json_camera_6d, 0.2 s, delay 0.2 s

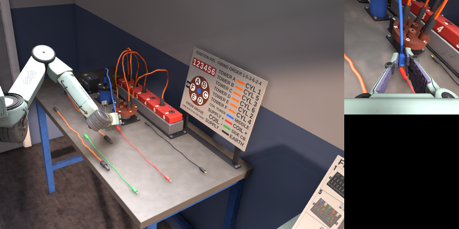R -264 25 1669, 15 0 99, 98 -16 -14, 15. Base. Camera 909, 7 -87 -50
{"arm": {"position": [-0.264, 0.025, 1.669], "rotation": [-0.161, -0.987, 0.027, 0.976, -0.163, -0.144], "gripper": 0.015}, "base": [0.000, 0.000, 0.000]}

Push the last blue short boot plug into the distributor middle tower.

{"arm": {"position": [-0.265, 0.008, 1.650], "rotation": [-0.161, -0.987, 0.023, 0.976, -0.162, -0.145], "gripper": 0.000}, "base": [0.000, 0.000, 0.000]}
